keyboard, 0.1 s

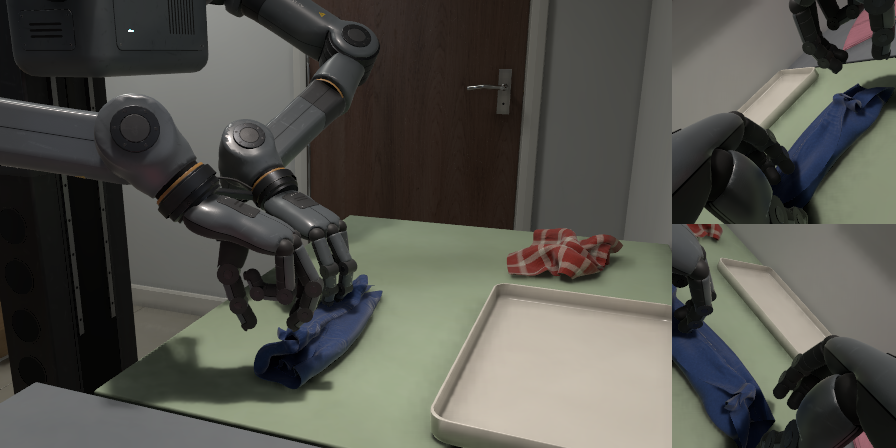R -67 260 610, 10 99 -4, 99 -11 -7, 32, tips 17 22 124, 26 71 125, 6 71 125, -13 40 66. L -25 296 766, 17 97 -15, -74 23 63, 34, tips 17 -22 124, 26 -72 124, 6 -72 125, -13 -40 66. Base. Camera 333, 0 26 97, 100 0 0

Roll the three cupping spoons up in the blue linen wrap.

R> x1 L> d2 f3 s1 q1
